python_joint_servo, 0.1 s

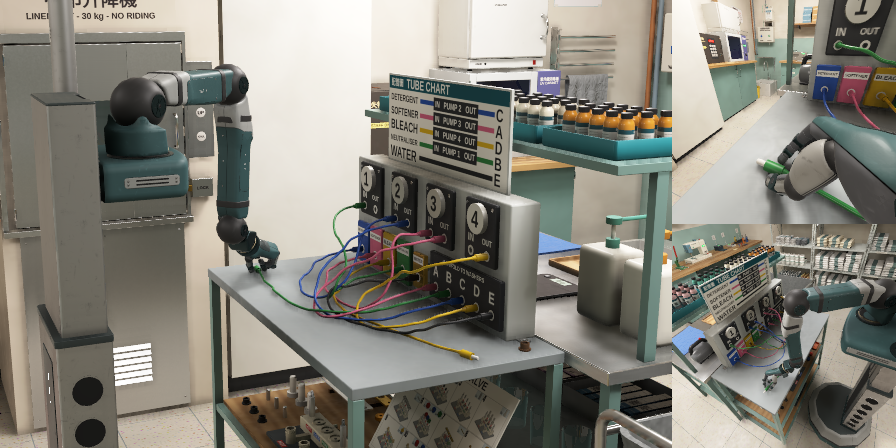R joints -39 81 105 -57 54, 444 358 13, 1 64 -77, 100 -2 0, 10, tips 17 29 124, 16 65 125, 7 43 74. Torso joints 880. Camera -391 -2022 707, 40 89 -22, 91 -41 0
arm.servo_j([-0.682, 1.410, 1.825, -1.002, 0.936])
arm.gripper.move(0.010)
arm.move_thumb(0.017, 0.029, 0.124)
arm.move_index(0.016, 0.065, 0.125)
arm.move_middle(0.007, 0.043, 0.074)
torso.move(0.880)

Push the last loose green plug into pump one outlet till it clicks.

arm.servo_j([-0.682, 1.418, 1.814, -0.997, 0.935])
arm.gripper.move(0.005)
arm.move_thumb(0.015, 0.033, 0.124)
arm.move_index(0.016, 0.062, 0.126)
